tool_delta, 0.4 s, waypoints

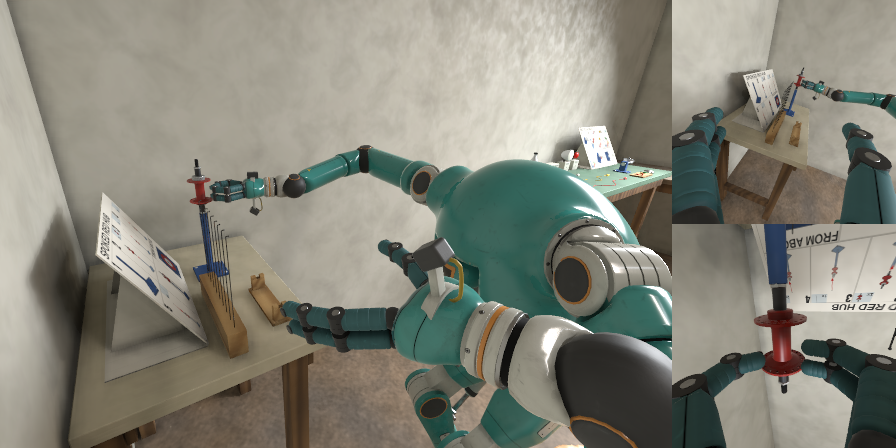R -348 260 899, -97 -1 -25, 25 1 -97, 35, tips 0 -27 130, 12 25 131, -12 25 131. L 17 196 320, -68 11 72, 70 -21 69, 126, tips 0 75 145, 12 -74 147, -12 -74 147. Base. Camera 525, 1 37 93, 100 -2 0

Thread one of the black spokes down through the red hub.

R500547460506493544501t500501500i500501500m500501500 L500500500 B500500500
